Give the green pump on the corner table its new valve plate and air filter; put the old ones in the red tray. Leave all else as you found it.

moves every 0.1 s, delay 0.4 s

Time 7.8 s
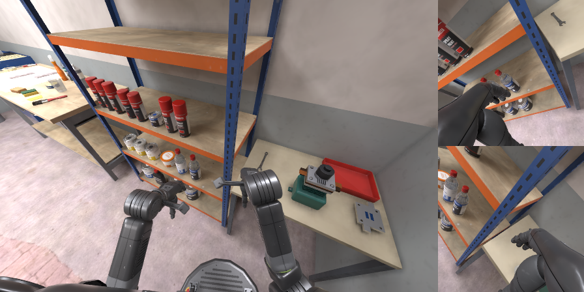C544 R522622319500600500509500600096t515488623i521606624m504606625r487607622l472604602e547630248 L457641316501600500483500401096t515512623i521394624m504394625r487393622l472396602e435632228 E505544

hold
hold
hold
Rm500497500
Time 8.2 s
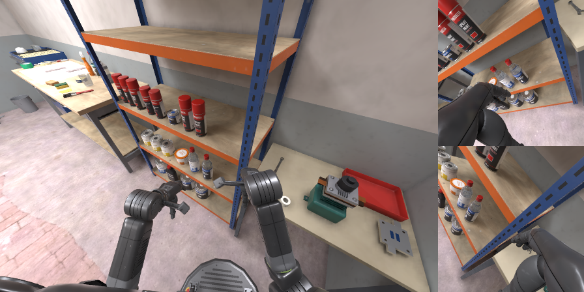C544 R522622319500600500509500600096t515488623i521606624m504606625r487607622l472604602e547630248 L457641316500600500483500401096t515512623i521394624m504394625r487393622l472396602e435632228 E505544

Ri498500500m500480498r500487501l500497502
Ri496500500m501453483r500460494l502476507
Ri495500500m502444459r502439468l506444494
Rm502460454r503449451l507439465
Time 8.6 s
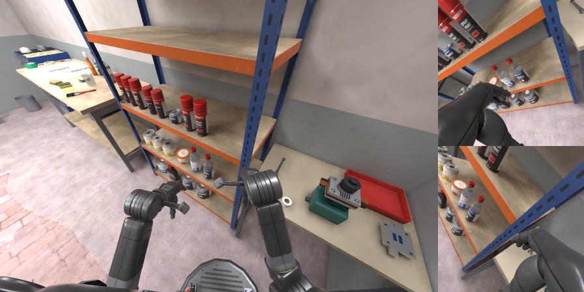C544 R522622319500600500509500600096t515488623i521606624m504606625r487607622l472604602e546630248 L457641316500600500483500401096t515512623i521394624m504394625r487393622l472396602e434632228 E505544

Ri498500500m501484467r502475452l504461454
Rm501497486r501495473l502490464
Rl500500488
Rl501500497
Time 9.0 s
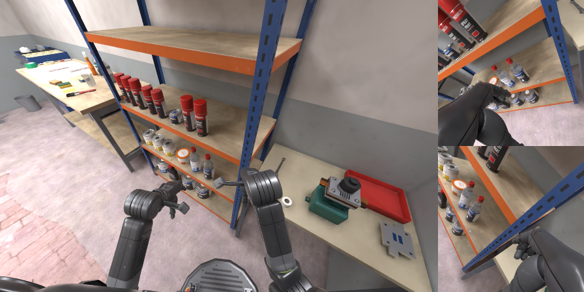C544 R522622319500600500509500600076t515488623i517605624m505551598r488553604l476562605e546630248 L457641316500600500483500401096t515512623i521394624m504394625r487393622l472396602e435632228 E505544

Rl501500498e513499507
Rl500501497e531497516
Re545494524
Re547490526
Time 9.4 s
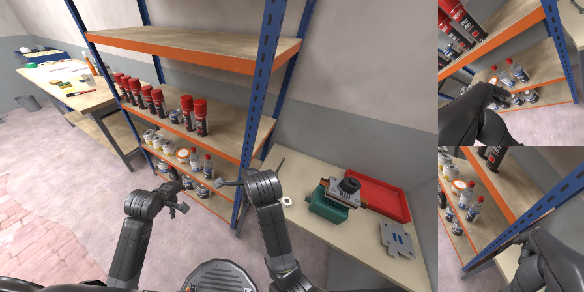C544 R522622319500600500509500600072t515488623i516605624m506544575r490540566l478538563e546630248 L457641316500600500483500401096t515512623i521394624m504394625r487393622l472396602e435632228 E505544

Re546486527
Re543482526
Re541479526
Re538476526
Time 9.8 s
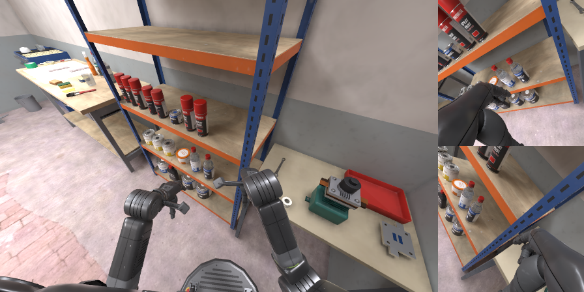C544 R522622319501600500509500600072t515488623i516605624m506544575r490540566l478539560e560628256 L457641316500600500483500401096t515512623i521394624m504394625r487393622l472396602e435632228 E505544

Re536473526
R500499501e533471526
Re530468525
Re528466525
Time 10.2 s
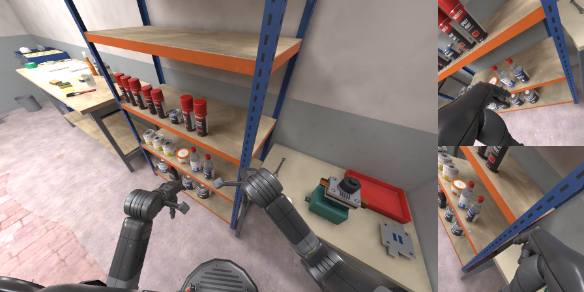C544 R522622319501600500509500600072t515488623i516605624m506544575r490540566l478539560e576620266 L457641316500600500483500401096t515512623i521394624m504394625r487393622l472396602e434632228 E505544

R500499500e525464524
Re523462523
Re520460522
Re517458522
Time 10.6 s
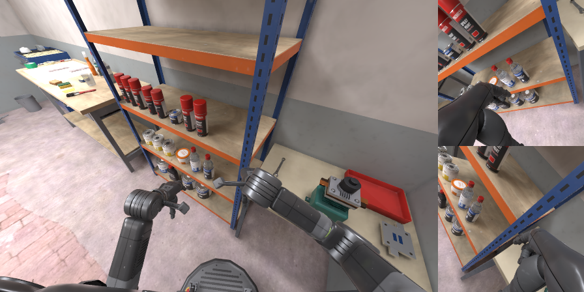C544 R522622319501600500509500600072t515488623i516605624m506544575r490540566l478539560e588608276 L457641316500600500483500401096t515512623i521394624m504394625r487393622l472396602e434632228 E505544

R505498499500501500500t500505501i500496501e516464515
R515496497500503500500t500510501i500490501e517477503
R529494495500506500500t500512501i500489501e525487489
R543492493499508500500t500513500i500487500
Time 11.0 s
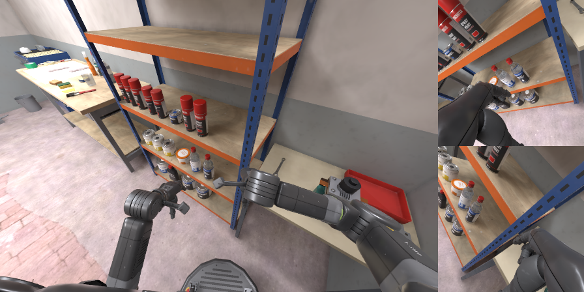C544 R522622319500600500509500600072t515488623i516605624m506544575r490540566l478539560e596593284 L457641316500600500483500401096t515512623i521394624m504394625r487393622l472396602e434632228 E505544

R552489491500510500500t500512500i500487500
R556488490500511500500t499513500i499487500
R556489489500512500500t500514500i500487500
R557488490499512500500t500513500i500488500e540476457
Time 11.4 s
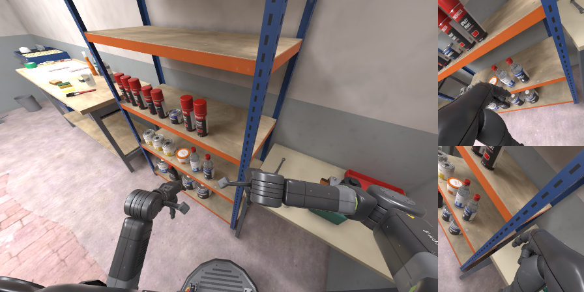C544 R532620317500600500516500599053t515501624i516593625m506544575r490540566l478539560e605586282 L457641316500600500483500401096t515512623i521394624m504394625r487393622l472396602e434632228 E505544

R556488490500512500500t500510500i500495500e538471454
R557488491500512500500t500502500i500496500
R556489490500511500500t500501500i500497500
R557488490500511500500i500497500m500500499
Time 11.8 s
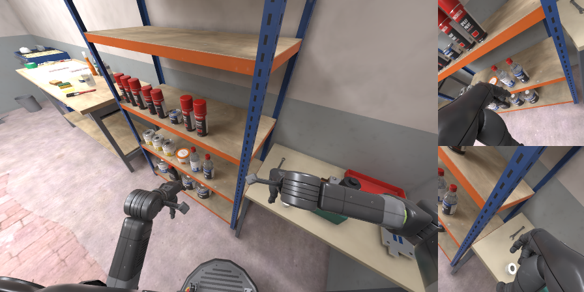C544 R553616313500600500531500595029t515517624i515576625m506544575r490540566l478539560e620579267 L457641316500600500483500401096t515512623i521394624m504394625r487393622l472396602e434632228 E505544

R556488490500511499500t501511498i501489498m500500497r500500498l501500498
R556488491500512499500t500501500i499500500m499500500r500500499l501500500
R555489491499512500500t500508499i500493499m500500499r500500499l501500499
R556488491499512500500t499496501i499505501m500500501r500500501l500500501
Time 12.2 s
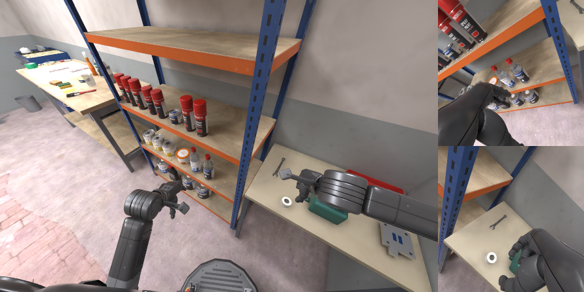C544 R572612310499600500543500590023t515520624i515572625m506544575r490540566l478539560e632567247 L457641316500600500483500401096t515512623i521394624m504394625r487393622l472396602e434632228 E505544

R554488491500511500500m500500501
R552488492500511500500
R544490493500509500500t500498500
R534493495500507499500
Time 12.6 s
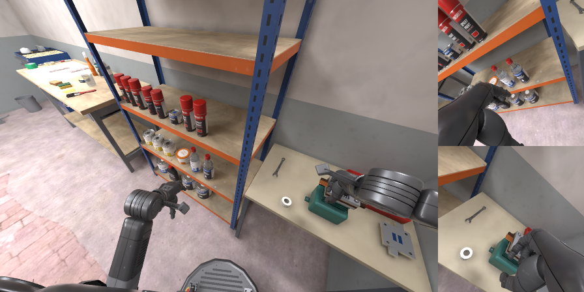C544 R597607306500600500558501581014t515526624i515567625m506544573r490540565l479539559e636553228 L457641316500600500483500401096t515512623i521394624m504394625r487393622l472396602e434632228 E505544

R521495497500505499500
hold
hold
hold
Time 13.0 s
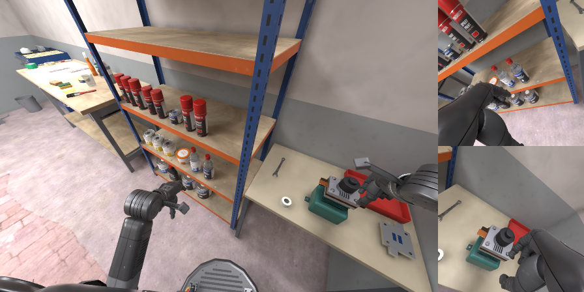C544 R615604303499600500568500573020t515522624i515571625m506544574r490540566l479539560e635544216 L457641317500600500483500401096t515512623i521394624m504394625r487393622l472396602e434632228 E505544

hold
hold
hold
R498499503
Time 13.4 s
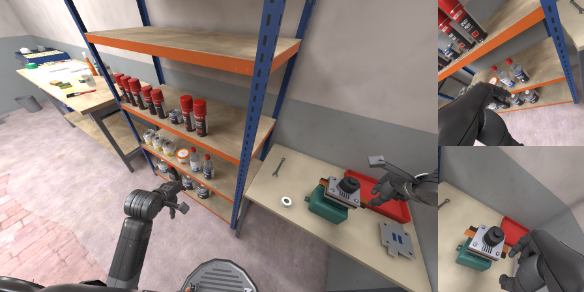C544 R618603302500600500570500572021t515522624i515571625m506544574r490540566l479539560e635543214 L456641317500600500483500401096t515512623i521394624m504394625r487393622l472396602e434632228 E505544

hold
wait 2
B502500501
B510495502
B523488504
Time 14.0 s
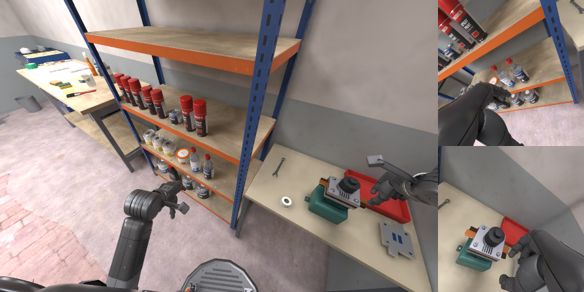C544 R617603303500600500570500572021t515522624i515571625m506544574r490540566l479539560e635543215 L457641316500600500483500401096t515512623i521394624m504394625r487393622l472396602e434632228 E505544

B535483505
B539481505
B532484504
B517491502
hold
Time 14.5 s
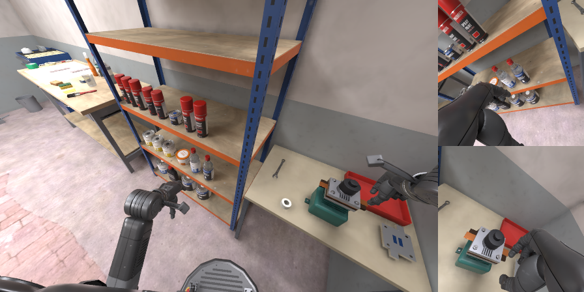C543 R618602304500600501570499572021t515522624i515571625m506544574r490540566l479539560e638544221 L457641318501600501483501401096t515512623i521394624m504394625r487393622l472396602e437632234 E505544

hold
hold
hold
hold
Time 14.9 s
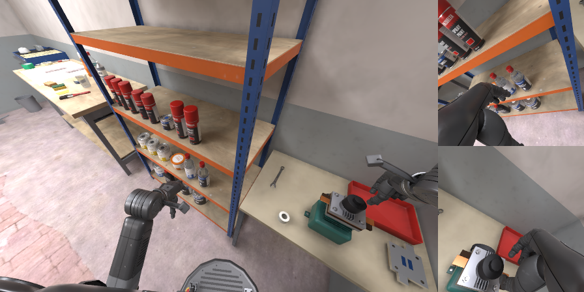C544 R616604301499600499570501572021t515522624i515571625m506544574r490540566l479539560e633543211 L455641315500600499483499401096t515512623i521394624m504394625r487393622l472396602e431631224 E505544

hold
hold
hold
hold
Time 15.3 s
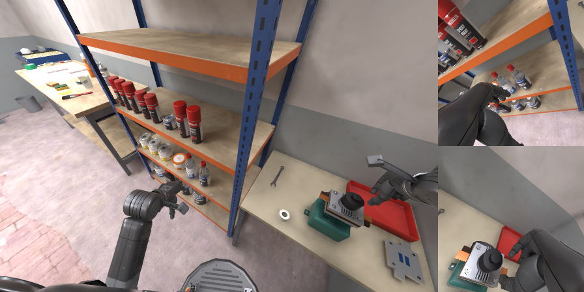C544 R618603303500600500570500572021t515522624i515571625m506544574r490540566l479539560e636544216 L457641317500600500483500401096t515512623i521394624m504394625r487393622l472396602e434632229 E505544

hold
hold
hold
R497499504500499499500
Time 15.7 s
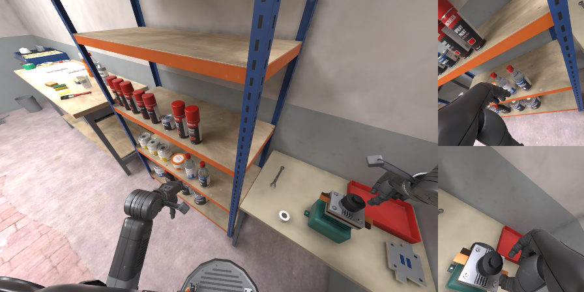C544 R617603303500600500570500572021t515522624i515571625m506544574r490540566l479539560e635543215 L456641316500600500483500401096t515512623i521394624m504394625r487393622l472396602e434632228 E505544

R494498506500497499500
R490497510500495498500
R487496512500493497500
R484496515501492496500e502507516 Le499500500
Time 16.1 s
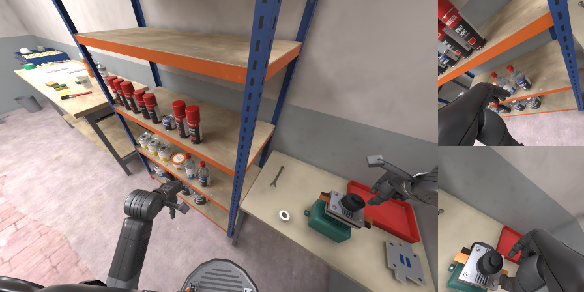C544 R617603303500600500570500572021t515522624i515571625m506544574r490540566l479539560e635544215 L457641317500600500483500401096t515512623i521394624m504394625r487393622l472396602e434632228 E505544

R481496517501491496500e502510517
R479496517502491497500
R478495518503491497500
R478495516503491498500e500524517 Le500500501
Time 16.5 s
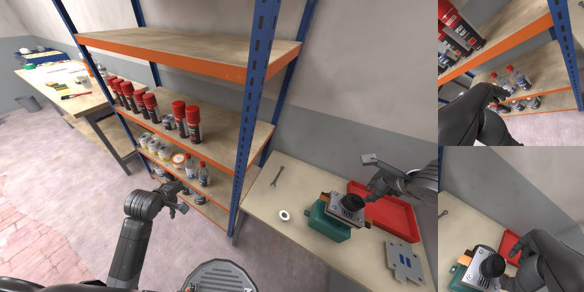C544 R614602306503600500564498577021t515522624i515571625m506544574r490540566l479539560e636546220 L457641317500600500483500401096t515512623i521394624m504394625r487393622l472396602e434632228 E505544

R479496515503492498500e499529516
R482497511503494499500e498533511
R485496510505496500500e496537507
R492497505504498501500e494536501
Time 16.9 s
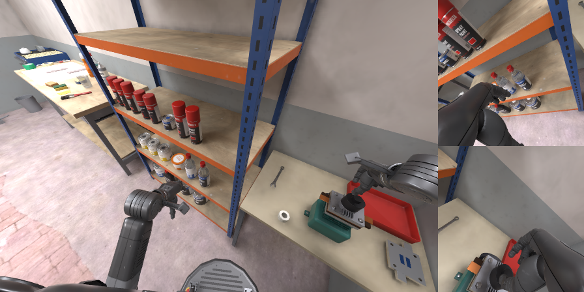C544 R606601313507600504554493584021t515522624i515571625m506544574r490540566l479539560e636553227 L457641316500600500483500401096t515512623i521394624m504394625r487393622l472396602e433632228 E505544

R498498501504501501500e492536497
R504499497503503501500e491535493
R509501494503505501500e490535488
R515503490502507501500e489532484
